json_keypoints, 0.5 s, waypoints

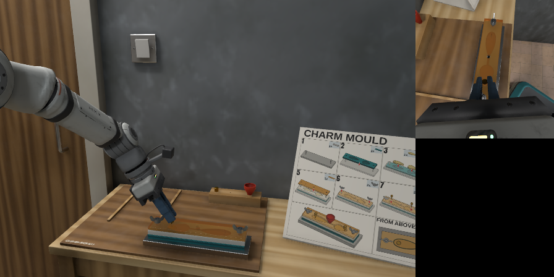R 562 62 80, 32 -39 -86, -76 -65 1, 11. Base. Camera 50 -509 498, 72 63 -28, 66 -75 0
{"arm": {"points": [523.4, 108.0, 183.2, 574.0, 71.8, 79.4, 550.1, 51.4, 79.7]}, "base": [0.0, 0.0, 0.000]}

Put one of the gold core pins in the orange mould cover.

{"arm": {"points": [523.3, 108.4, 177.1, 572.1, 70.6, 73.3, 551.7, 53.1, 73.5]}, "base": [0.1, 0.0, 0.000]}
